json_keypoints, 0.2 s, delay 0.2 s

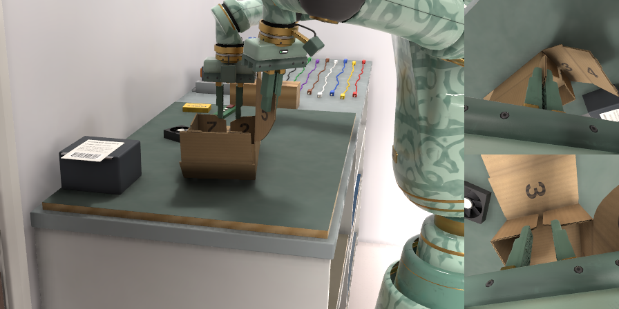R 509 -108 93, 1 0 -100, -100 0 -1, 28. L 414 137 176, 9 -11 -99, 81 59 1, 2. Base. Camera 380 1358 478, 8 -95 -31, -100 -9 1
{"right": {"points": [508.6, -107.6, 213.0, 533.6, -107.7, 93.1, 485.3, -107.5, 92.8]}, "left": {"points": [403.1, 149.7, 295.0, 423.5, 143.4, 176.4, 405.5, 130.4, 176.0]}, "base": [0.0, 0.0, 0.000]}

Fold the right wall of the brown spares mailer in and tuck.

{"right": {"points": [508.9, -107.9, 202.9, 534.5, -108.4, 83.0, 484.1, -108.0, 82.8]}, "left": {"points": [392.4, 141.1, 294.3, 413.8, 137.0, 175.9, 400.7, 121.8, 175.8]}, "base": [0.0, 0.0, -0.001]}
